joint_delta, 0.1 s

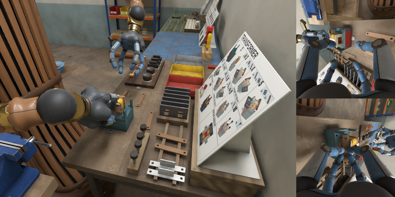R joints 83 55 -112 118 96 -63 -21, 469 -124 126, -9 78 -62, 66 51 55, 19, tips 0 -19 178, 20 2 178, 2 19 178, -20 -3 178. L joints 74 81 -120 134 84 -34 13, 447 103 185, 6 -70 -71, -75 44 -50, 90, tips 0 55 179, 55 0 179, 0 -55 179, -55 0 179. Torso joints 471. Base. Camera 788 -573 542, -27 77 -58, 95 32 0

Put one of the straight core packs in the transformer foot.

R502489487480495502477485t500504498i495498497m498495498r506503497 L500500500500500500500501t500499500i500500500m500500500r500500500 B500500500
